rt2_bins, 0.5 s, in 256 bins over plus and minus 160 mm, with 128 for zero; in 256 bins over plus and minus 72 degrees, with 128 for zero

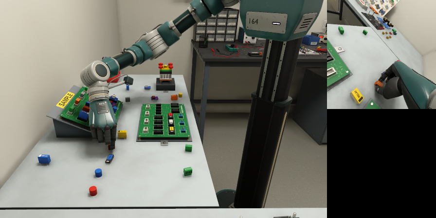R 577 -174 22, 0 0 -100, 35 94 0, 2, tips 15 34 125, 16 57 127, 7 44 74, -10 40 66, -22 39 59. Base. Camera 876 420 456, -59 -68 -44, -76 65 1

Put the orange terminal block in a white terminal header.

0 128 128 141 128 128 126 255 129 139 125 130 119 124 128 128 124 128 128 124 128 129 124 128 128 128
